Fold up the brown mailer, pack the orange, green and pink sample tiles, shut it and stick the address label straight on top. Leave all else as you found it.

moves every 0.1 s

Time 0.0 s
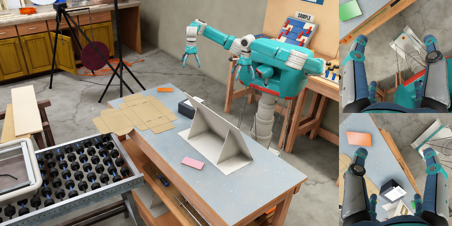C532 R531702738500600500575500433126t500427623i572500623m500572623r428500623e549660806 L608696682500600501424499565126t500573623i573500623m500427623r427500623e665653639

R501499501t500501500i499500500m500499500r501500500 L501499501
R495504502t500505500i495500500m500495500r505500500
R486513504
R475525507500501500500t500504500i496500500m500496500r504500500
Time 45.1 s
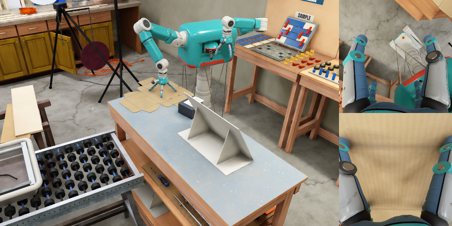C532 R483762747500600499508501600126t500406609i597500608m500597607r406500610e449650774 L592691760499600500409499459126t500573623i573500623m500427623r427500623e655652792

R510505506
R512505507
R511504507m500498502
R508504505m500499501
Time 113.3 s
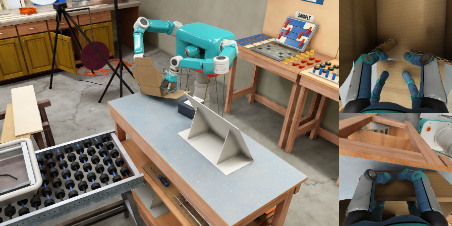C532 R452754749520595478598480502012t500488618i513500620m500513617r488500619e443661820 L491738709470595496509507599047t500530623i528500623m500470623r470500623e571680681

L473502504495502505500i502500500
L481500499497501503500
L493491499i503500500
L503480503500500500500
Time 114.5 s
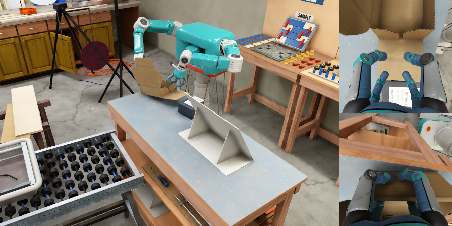C532 R452754749520596478598480501012t500488618i513500620m500513617r488500619e443661820 L508721696468592524502476597047t500530623i530500623m500470623r470500623e596676676

R500508503499500497500 L536515472523493525500
R500509504496500495500 L532516474521492526500e566518511
R499509505493500493500 L525514480517493521500
R499509504492500491500 L517510485512495515500
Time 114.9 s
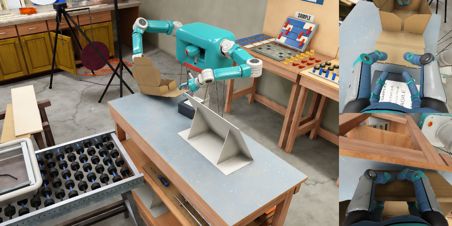C532 R452755750525593472597475503012t500488618i513500620m500513617r488500619e440664824 L521726686437565542506449586047t500530623i530500623m500470623r470500623e624684680

R499509504491500490500 L508506492507498509500
R499509504491500490500 L502502498
R499509504493500492500
R500508503495500494500
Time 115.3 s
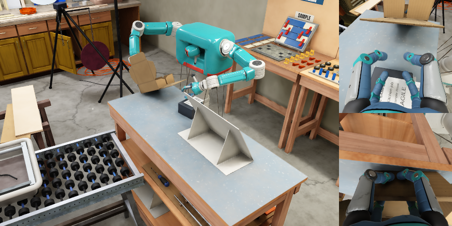C532 R451755751537584461592463507012t500488618i513500620m500513617r488500619e434673833 L523728684431557545509445583047t500530623i530500623m500470623r470500623e628687681

R501507502497500497500
hold
hold
L488498511499502501500
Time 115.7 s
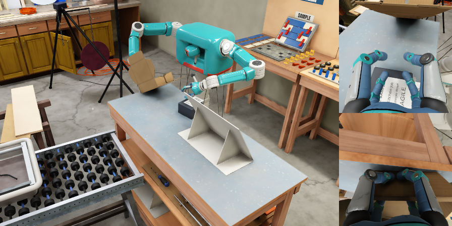C532 R451755751539582458592461508012t500488618i513500620m500513617r488500619e433675835 L523728684431557545509445583047t500530623i530500623m500470623r470500623e628687681

L476496522498504502500
L470496527497504502500
L471494526497504502500
L478486520498505501500
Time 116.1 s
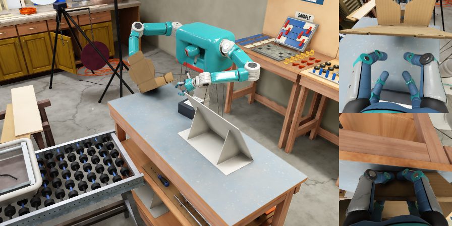C532 R451755751539582458592461508012t500488618i513500620m500513617r488500619e433675835 L512727694432557547515449584047t500530623i530500623m500470623r470500623e619690679

R502506500503500501500 L485480514500506500500
R503506500506500504500 L491486508501506499500
R504505499508499507500 L495498504501505498500
R505505498511499510500 L499509500501504498500
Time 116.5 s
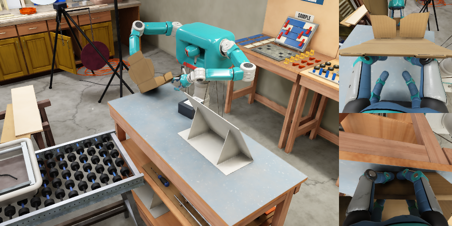C532 R451755751535586463594465506013t500487619i512500621m500513617r488500619e435671832 L507722698437557552521448583047t500530623i530500623m500470623r470500623e612690677

R506505498513500511500 L501517499501503499500
R506505498515500512500 L501523498502502499500e497511501
R506506498515500513500 L500526499502502498500e495512501
R506507499515499513500 L497526502501502498500e492514501
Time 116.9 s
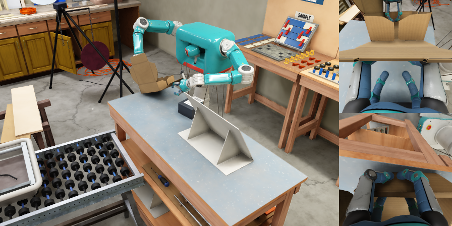C532 R452755749519596479598481501013t500487619i513500621m500513617r488500619e443661819 L507731698440557556523445580047t500530623i530500623m500470623r470500623e610694677

R506507499515499513500 L494525507502503498500e489515501
R505508499515500512500 L490521510502502498500
R505508500514500511500 L488516512501501498500
R504508501514500511500 L489507512500501498500
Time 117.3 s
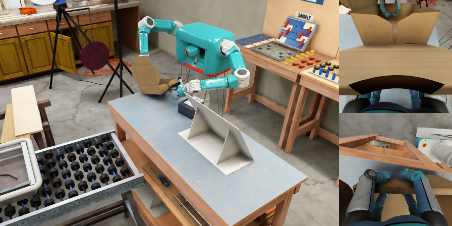C532 R453754748501600497600499499014t500485620i513500621m500513616r487500618e454656807 L504741702443557559524443578047t500530623i529500623m500470623r470500623e605700678

R503508501514500511500 L490500510i501500501
R503509501513499510500 L493497507500500500500
R503508502511499509500t500516490i472500478m500485493r523500487 L495497505
R503508502508500506500 Li504500501
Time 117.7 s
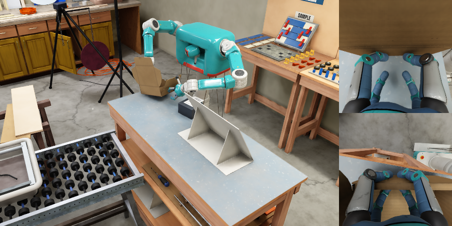C532 R453754748487598512599513499016t500484620i514500622m500513615r486500617e463657799 L501741705444557560524442578045t500528623i527500623m500470623r470500623e602701678

R503508502505500503500 Li505500501
Lt500502501
Rt500513492i473500481 Li504500501
Lt500501500
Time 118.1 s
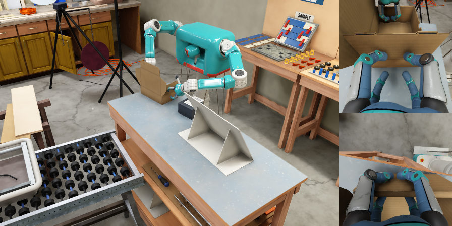C532 R453754748485598515599516500014t500487619i512500620m500514617r487500619e464658797 L501741705444557560524442578046t500529623i530500623m500470623r470500623e602701678

Li503500500
L498497504495500495500i503500500
L494493511487500488500
L489492515482499483500
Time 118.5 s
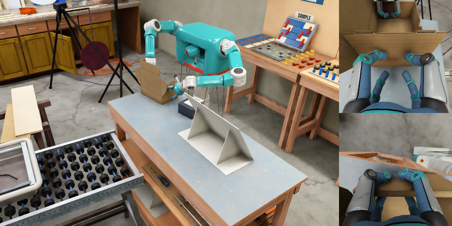C532 R453754748484598515599516500014t500486619i513500621m500514617r487500619e464658797 L500740707449567554519447583047t500530623i530500623m500470623r470500623e599695677

L487494514480499481500
L486499511479500480500
L486505508479500480500
L488509505480500481500
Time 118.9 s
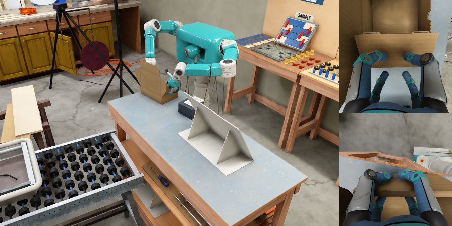C532 R453754748484598515599516500014t500486619i513500621m500514617r487500619e464658797 L495740711471591530507470595046t500530623i529500622m500470623r470500623e580682678

L492512502482500483500
L496511499487500488500i505500502
L499507498493500494500
L500503498
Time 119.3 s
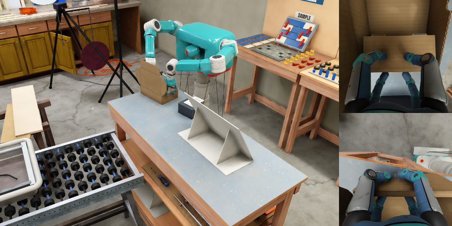C532 R453754748484598515599516500014t500486619i513500621m500514617r487500619e464658797 L493743711487598512503488599047t500530623i531500623m500470623r470500623e568679683

hold
hold
L499509498496499495500i502500501
L497515496491499490500
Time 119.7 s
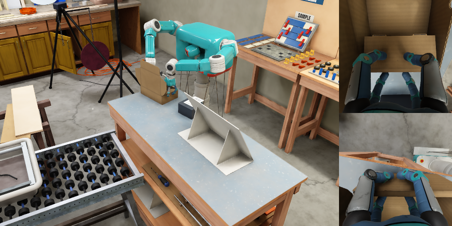C532 R453754748484598515599516500014t500486619i513500621m500514617r487500619e464658797 L493744711490599510503490600047t500530623i532500623m500470623r470500623e566678683

L496518495489500489500
L497517494491500491500i500500501
L499514494493500493500t500499500
L499510495495500495500i498500500
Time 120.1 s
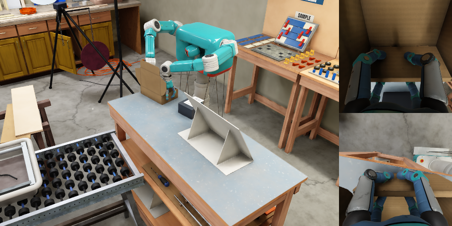C532 R453754748484598515599516500014t500486619i513500621m500514617r487500619e464658797 L492750709502600497502503600048t500531623i533500624m500470623r470500623e557679688

L499506497t500498500i497500500
Li497500499
hold
Lt500498500i498500499
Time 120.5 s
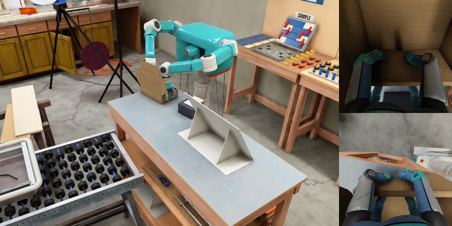C532 R453754748484598515599516500014t500486619i513500621m500514617r487500619e464658797 L492752708505600495503505600047t500531623i531500624m500470623r470500623e555680689

Lt500498500i498500499
L500500499t500499500m500505500r505500500
L499501498
L499501497m500505500r505500500
L499501497i499500500m500505500r505500500
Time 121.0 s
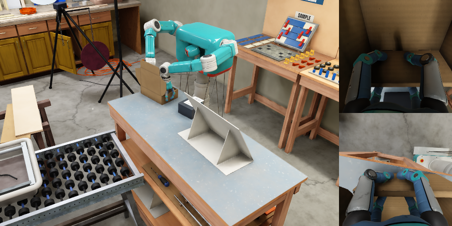C532 R453754748485598515599516500014t500486619i513500621m500514617r487500619e465658797 L491752708504600495503505600043t500530624i530500623m500474623r475500623e555680689

L499501496m500505500r505500500
L499500497501499500500m500505500r505500500
L500500498502499501500m500505500r505500500
L500499498502500503500m500505500r505500500e504498497
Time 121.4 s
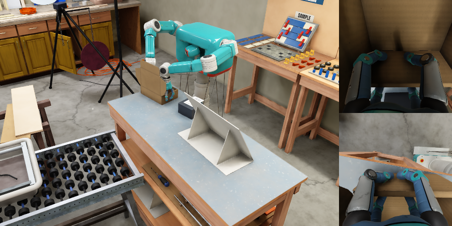C532 R453754748485598515599516500014t500486619i513500621m500514617r487500619e465658797 L491752707504600497502503600038t500531624i530500623m500479623r480500623e556681689

L501499498504500504500m500505500r505500500
L501499498507500506500m500506500r506500500
L501499499508500508500t500495499i494500499m500505498r505500498
L501499499509500508500t500488496i483500494m500513493r513500493
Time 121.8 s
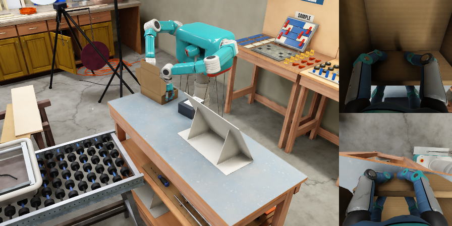C532 R453754748485598515599516500014t500486619i513500621m500514617r487500619e465658797 L491752707495600505502495600034t500531624i531500624m500483624r483500624e561681686

L501499499509500508500t500484494i479500491m500517489r517500489
L500499499509500508500i480500492m500516491r516500491
L500499500508500508500t500487495
L500498501506500506500t500489496i484500494
